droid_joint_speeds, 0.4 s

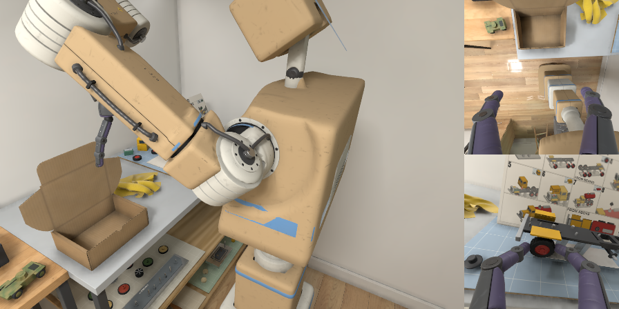R joints 40 56 -113 97 64 -35 143, 456 -385 69, 94 -5 -33, 1 -98 18, 39, tips 0 -27 146, 0 29 146. L joints 135 20 -108 98 -84 41 -106, 364 187 377, 0 0 -100, 0 -100 0, 126, tips 0 75 146, 0 -74 147. Torso joints 607. Base. Camera -159 603 690, 42 -78 -46, -87 -48 3

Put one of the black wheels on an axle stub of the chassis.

[0.00, 0.00, 0.00, 0.00, 0.00, 0.00, 0.00, 0.62, 0.000, -0.022, 0.003, 0.000, 0.026, 0.003, 0.00, 0.00, 0.00, 0.00, 0.00, 0.00, 0.00, 0.00, 0.000, 0.000, 0.000, 0.000, 0.000, 0.000, 0.000, 0.000, 0.000, 0.000]
